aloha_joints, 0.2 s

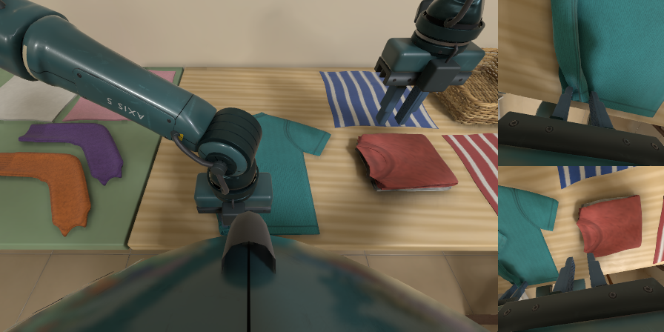R joints 112 56 -101 110 -76 93 -127, 421 -248 160, -1 0 -100, 0 -100 0, 23. L joints 105 15 -113 124 -89 67 -73, 293 23 23, 1 1 -100, 1 -100 -1, 30. Torso joints 303. Base. Head 0 52. Camera 105 0 424, 62 0 -79, 0 -100 0
[1.836, 0.258, -1.972, 2.165, -1.545, 1.174, -1.279, 0.27, 1.960, 0.979, -1.762, 1.918, -1.320, 1.628, -2.219, 0.21, 0.303, 0.000, 0.000, 0.000, -0.001, 0.906]

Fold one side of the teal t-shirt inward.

[1.828, 0.221, -1.958, 2.136, -1.537, 1.178, -1.270, 0.27, 1.960, 0.979, -1.762, 1.918, -1.320, 1.628, -2.220, 0.21, 0.303, 0.000, 0.000, 0.000, 0.001, 0.906]
